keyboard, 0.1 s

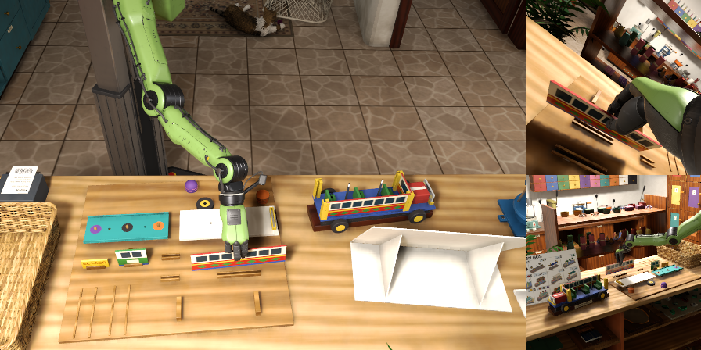R -15 1059 752, 1 100 -6, 10 -6 -99, 0, tips 14 38 124, 24 53 126, 6 54 125, -10 41 58. Base. Camera 1172, 3 72 70, 100 -4 0

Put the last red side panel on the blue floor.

> r10 x1 ring 0 1 -2
